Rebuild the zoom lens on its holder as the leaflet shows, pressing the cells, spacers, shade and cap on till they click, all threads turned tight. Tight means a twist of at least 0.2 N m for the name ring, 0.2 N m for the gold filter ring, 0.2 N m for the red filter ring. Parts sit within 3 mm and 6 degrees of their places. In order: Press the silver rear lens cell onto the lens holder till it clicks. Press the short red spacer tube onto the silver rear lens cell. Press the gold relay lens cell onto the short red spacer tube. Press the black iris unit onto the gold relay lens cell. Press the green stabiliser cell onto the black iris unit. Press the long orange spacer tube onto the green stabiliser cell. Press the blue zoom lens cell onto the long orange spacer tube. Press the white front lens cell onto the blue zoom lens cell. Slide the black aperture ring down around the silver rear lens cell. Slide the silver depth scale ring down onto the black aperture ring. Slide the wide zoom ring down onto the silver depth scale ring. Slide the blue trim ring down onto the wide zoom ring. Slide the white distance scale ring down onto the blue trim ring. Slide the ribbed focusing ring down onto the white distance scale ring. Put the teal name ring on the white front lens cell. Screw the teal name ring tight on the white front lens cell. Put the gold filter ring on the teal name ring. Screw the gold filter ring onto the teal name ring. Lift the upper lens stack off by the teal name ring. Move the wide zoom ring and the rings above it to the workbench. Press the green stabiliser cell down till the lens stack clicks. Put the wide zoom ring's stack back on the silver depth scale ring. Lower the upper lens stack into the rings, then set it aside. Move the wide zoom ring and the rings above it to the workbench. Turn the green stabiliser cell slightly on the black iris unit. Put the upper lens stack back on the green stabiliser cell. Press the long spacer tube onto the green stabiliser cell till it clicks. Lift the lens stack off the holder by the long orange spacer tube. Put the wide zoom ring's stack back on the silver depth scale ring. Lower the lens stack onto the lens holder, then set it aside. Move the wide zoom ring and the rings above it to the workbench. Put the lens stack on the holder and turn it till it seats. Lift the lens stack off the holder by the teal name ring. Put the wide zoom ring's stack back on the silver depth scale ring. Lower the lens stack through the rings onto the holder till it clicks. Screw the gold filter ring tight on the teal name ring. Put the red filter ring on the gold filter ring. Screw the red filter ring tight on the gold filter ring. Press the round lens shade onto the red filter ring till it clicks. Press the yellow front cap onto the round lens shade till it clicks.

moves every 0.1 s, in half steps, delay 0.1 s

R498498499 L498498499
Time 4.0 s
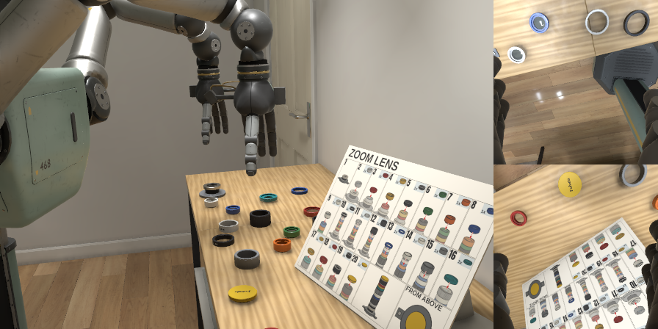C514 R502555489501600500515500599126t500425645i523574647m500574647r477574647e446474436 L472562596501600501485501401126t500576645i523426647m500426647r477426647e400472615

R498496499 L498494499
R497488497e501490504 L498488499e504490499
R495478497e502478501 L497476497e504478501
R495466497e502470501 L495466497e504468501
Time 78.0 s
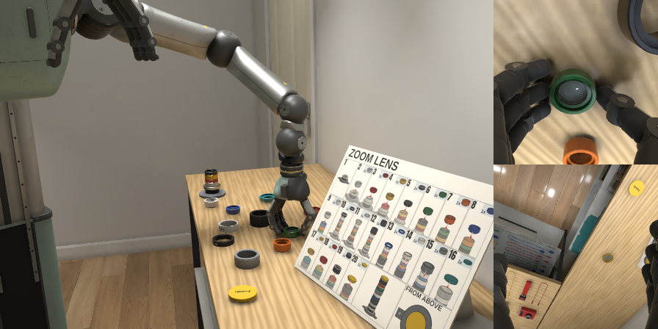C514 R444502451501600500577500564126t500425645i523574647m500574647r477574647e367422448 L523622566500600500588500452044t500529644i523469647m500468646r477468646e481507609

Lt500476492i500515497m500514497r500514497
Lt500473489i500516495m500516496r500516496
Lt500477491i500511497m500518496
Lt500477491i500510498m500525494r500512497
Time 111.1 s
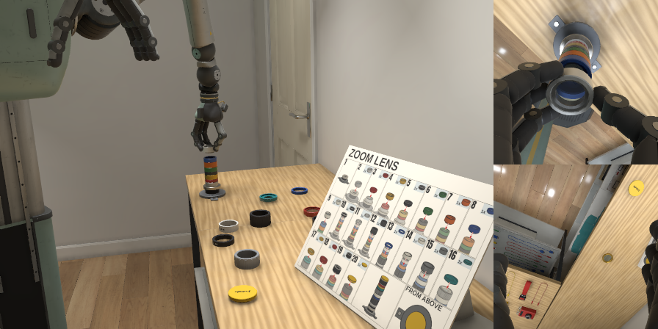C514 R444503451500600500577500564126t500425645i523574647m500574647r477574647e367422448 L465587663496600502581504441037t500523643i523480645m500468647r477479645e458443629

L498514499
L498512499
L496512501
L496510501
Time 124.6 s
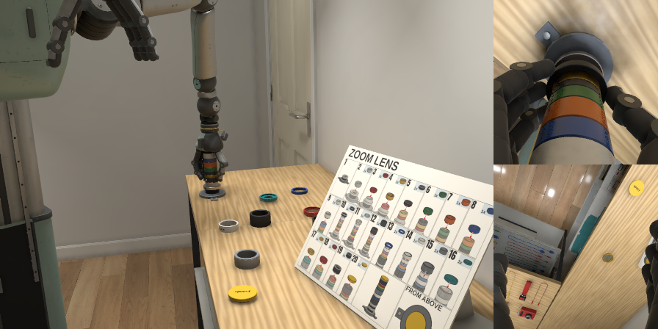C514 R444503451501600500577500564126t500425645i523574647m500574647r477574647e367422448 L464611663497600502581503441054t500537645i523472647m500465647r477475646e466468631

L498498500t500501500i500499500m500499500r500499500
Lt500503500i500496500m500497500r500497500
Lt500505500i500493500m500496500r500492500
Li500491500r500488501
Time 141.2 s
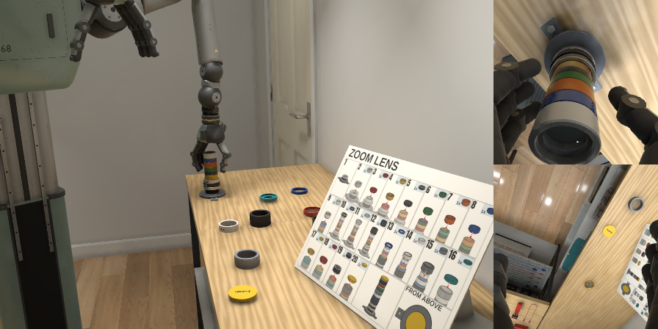C514 R436503500500600500577500564126t500425645i523574647m500574647r477574647e358422498 L465601663498600501588502452073t500542645i523459646m500452646r477459646e461455674

L512400464498500499500m500502501
L528420436498500499500
L542458416m500503500
L551492404m500503500
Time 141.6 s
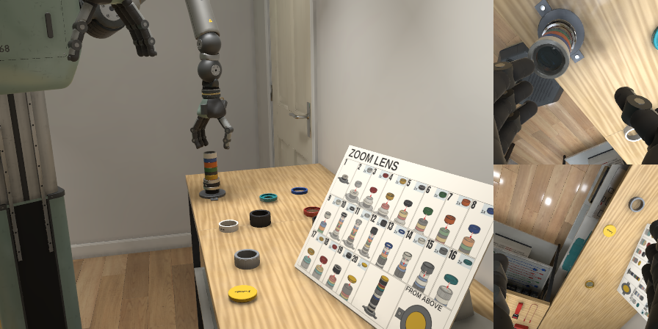C514 R435502500501600500577500564126t500425645i523574647m500574647r477574647e358422498 L469581653500600500588500452077t500547645i523455646m500452647r477455646e451437671

L552518397
L552530397
L547540403
L543546405501502498500
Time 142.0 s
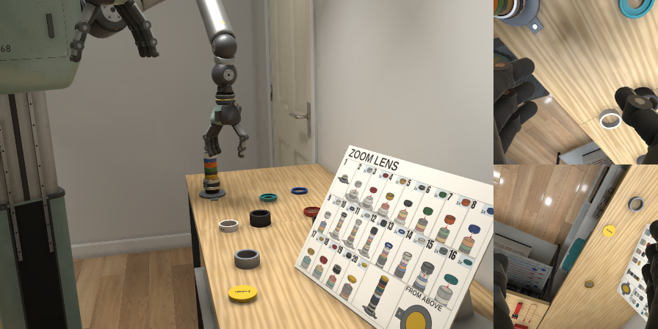C514 R436503500500600500577500564126t500425645i523574647m500574647r477574647e358422498 L480584634499600500588501452075t500547645i523455646m500454647r477455646e460448670

L541548406
L545548405
L547550405
L546550407
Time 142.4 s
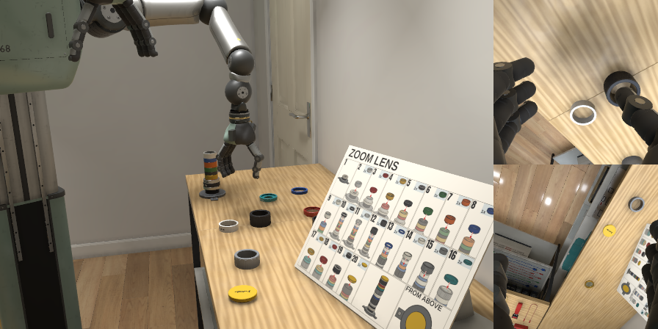C514 R435502500501600500577500564126t500425645i523574647m500574647r477574647e358422497 L492596610500600500588500452075t500547645i523455646m500454647r477455646e470477668

L544548409e513640435
L538546417e511608425
L525546443
L509544475
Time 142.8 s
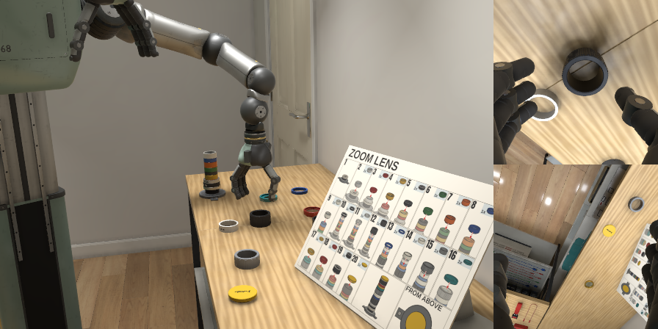C514 R435502500500600500577500564126t500425645i523574647m500574647r477574647e358422497 L501607591499600500588501452075t500547645i523455646m500454647r477455646e473508655

L503528493
hold
hold
hold
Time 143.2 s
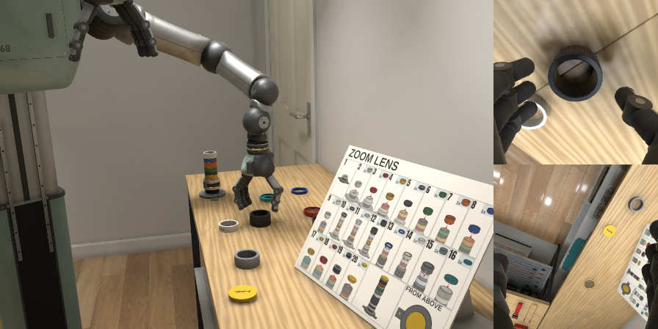C514 R435502500501600500577500564126t500425645i523574647m500574647r477574647e358422497 L502612590500600500588501452075t500547645i523455646m500454647r477455646e473514651

L500520502t500498500i500502500m500502500r500502500
L503540503500500498500m500501500
L499538502t500494500i500504500m500503500r500504500
L499524502t500498500m500503500
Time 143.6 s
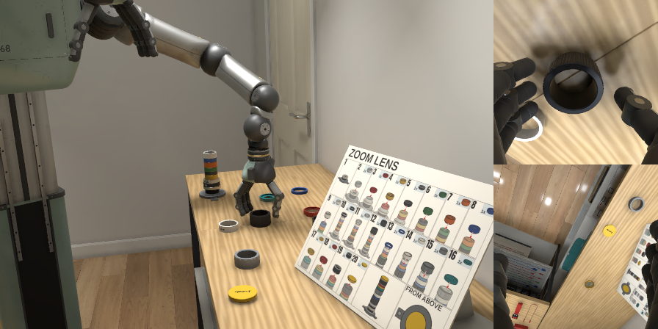C514 R435503500501600500577500564126t500425645i523574647m500574647r477574647e358422497 L503618590500600500588500452073t500546645i523456646m500455647r477456646e472516650

Li500501500m500501500r500501500
L496500501t500495500i500503500m500503500r500503500
Lt500499500i500501500m500501500r500502500
Lt500496500i500505500m500505500r500505500
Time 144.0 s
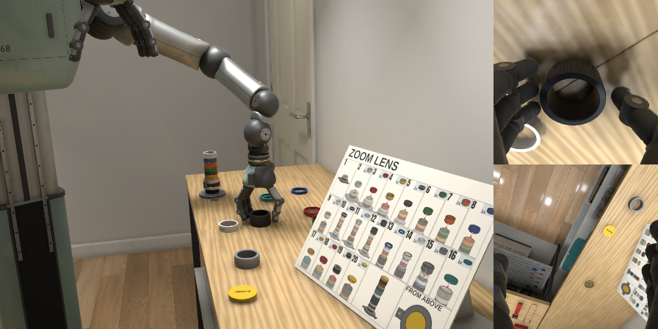C514 R435502500501600500577500564126t500425645i523574647m500574647r477574647e358422497 L503621590500600500588500452067t500542645i523459646m500458647r477459646e472517649

Lt500494500i500507500m500507500r500507500
Lt500490500i500510500m500510500r500510500
Lt500488500i500511500m500512500r500511500
Lt500498500i500501500m500501500r500501500
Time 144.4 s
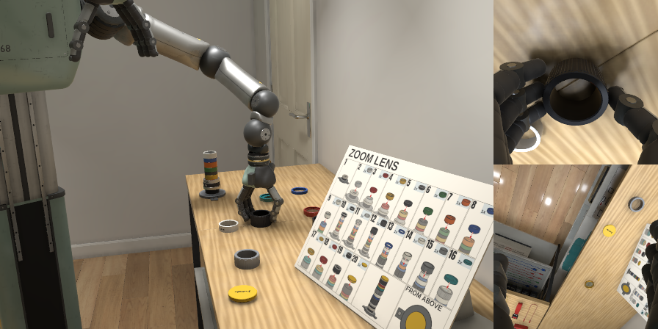C514 R435502500501600500577500564126t500425645i523574647m500574647r477574647e358422497 L503621590500600500588500452054t500537645i523466646m500465647r477467646e472517649

Lt500495499i500500499m500503499r500499500
Lt500492498i500500499m500506499r500500499
Lt500491498
Lt500489498i500505500m500510499r500505500
hold
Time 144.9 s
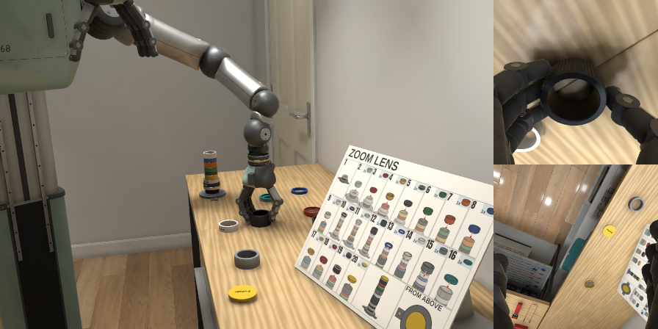C514 R435502500500600500577500564126t500425645i523574647m500574647r477574647e358422497 L503621590500600500588500452053t500534645i523469646m500463647r477469646e472517649

Lm500512498r500505500
Lt500490498
L496492501
L496466501
L492436508
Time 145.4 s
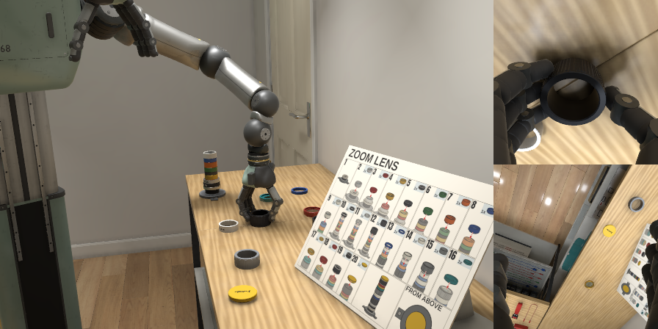C514 R435502500501600500577500564126t500425645i523574647m500574647r477574647e358422497 L503620590500600500588500452052t500534645i523471646m500464647r477471646e472517649

L477424534
L459422561
L448430576
L444436583
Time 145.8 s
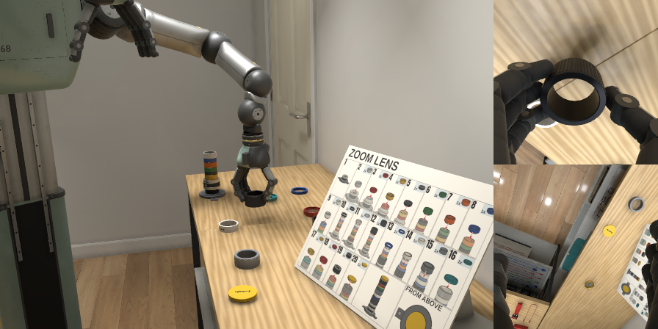C514 R435503500500600500577500564126t500425645i523574647m500574647r477574647e358422497 L500608595501600500588499452052t500534645i523471646m500464647r477471646e472504659

L446440583
L446438585
L444438585499498502500
L442438586
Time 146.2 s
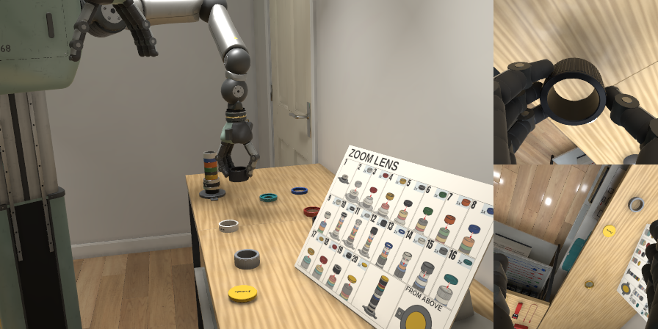C514 R435502500500600500577500564126t500425645i523574647m500574647r477574647e358422497 L489594613501600500588499452052t500534645i523471646m500464647r477471646e469471668

L444440585
L446440585e439396504
L444442585e432408506
L444446585
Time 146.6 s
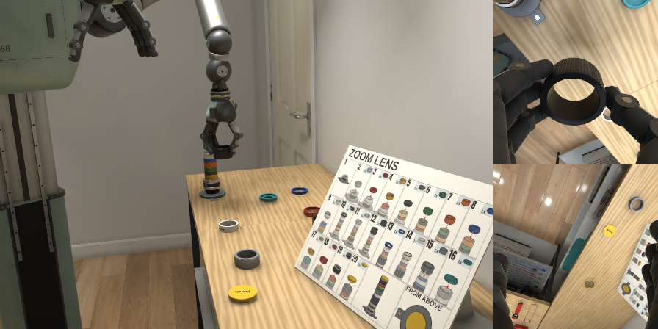C514 R435502500500600500577500564126t500425645i523574647m500574647r477574647e358422497 L476580633501600500588499452052t500534645i523472646m500464647r477471646e458442668

L446458583
L449474578
L459498561
L469516544
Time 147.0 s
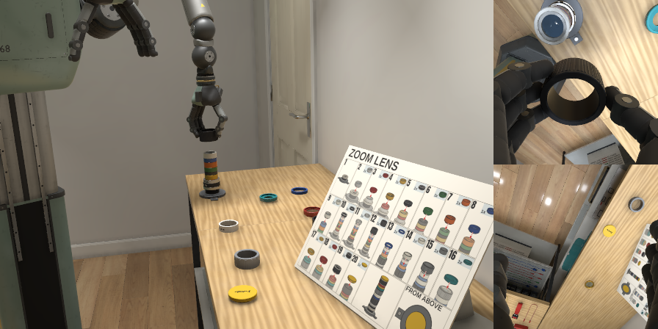C514 R435502500501600500577500564126t500425645i523574647m500574647r477574647e358422498 L464571651501600500588499452052t500534645i523472646m500464647r477471646e444427669

L483516523
hold
hold
hold
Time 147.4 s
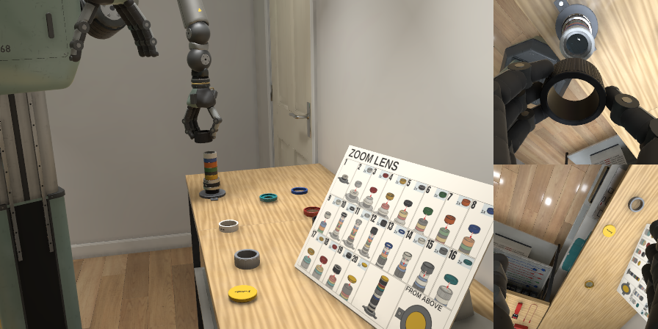C514 R435502500500600500577500564126t500425645i523574647m500574647r477574647e358422498 L460574657500600500588500452052t500534645i523472646m500464647r477471646e443428670

hold
hold
hold
L497500503
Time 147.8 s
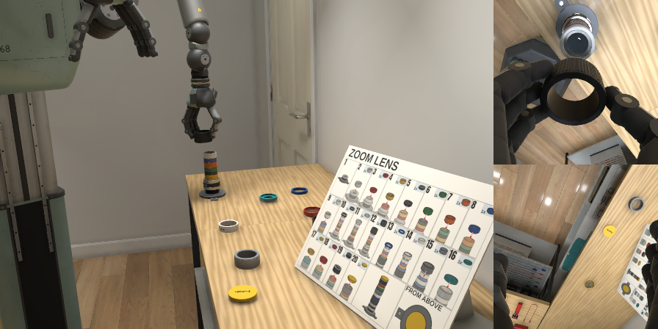C514 R435502500501600500577500564126t500425645i523574647m500574647r477574647e358422498 L460573657500600500588500452052t500534645i523472646m500464647r477471646e443428670

hold
hold
hold
L505502511
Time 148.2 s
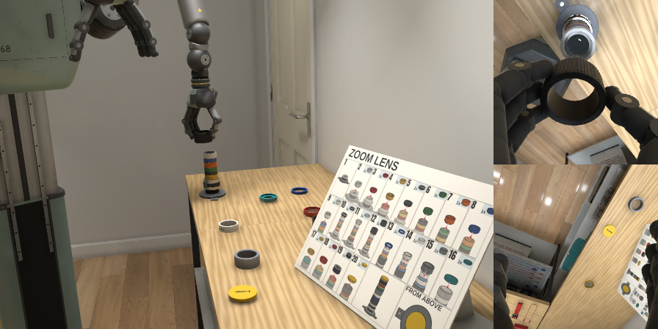C514 R435502500500600500577500564126t500425645i523574647m500574647r477574647e358422498 L460574658500600500588500452052t500534645i523472646m500464647r477471646e443428670

L514510523500500502500
L514520525
L512526524
L508528517
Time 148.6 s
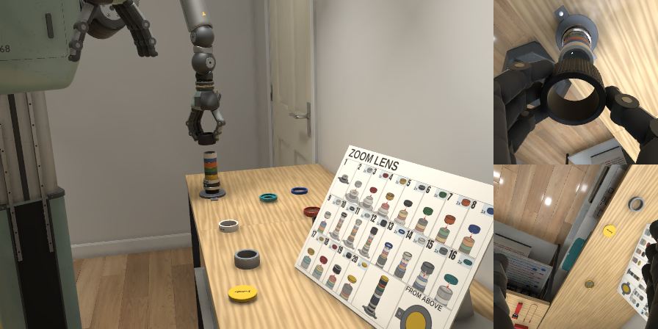C514 R435502500501600500577500564126t500425645i523574647m500574647r477574647e358422498 L463576661499600500588501452052t500534645i523472646m500464647r477471646e445430671

L502526508
L498522500
L496514501
L496510501
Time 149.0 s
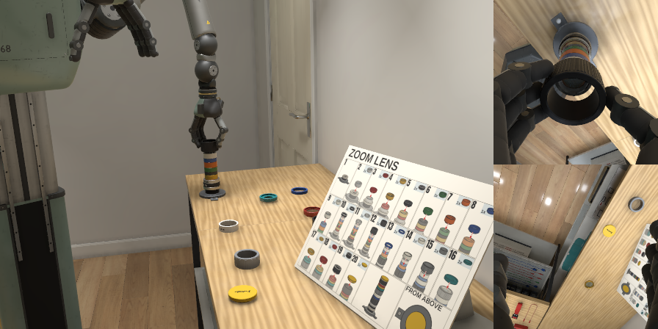C514 R435502500501600500577500564126t500425645i523574647m500574647r477574647e358422498 L464583663499600500588501452052t500534645i523472646m500464647r477471646e449436673

L496510501
L496512501
L498512500
hold
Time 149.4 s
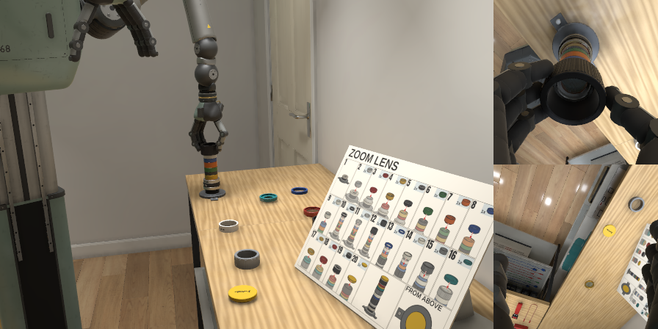C514 R435502500501600500577500564126t500425645i523574647m500574647r477574647e358422498 L464586663499600500588501452052t500534645i523472646m500464647r477471646e450439673

hold
hold
L496508499
L496522501
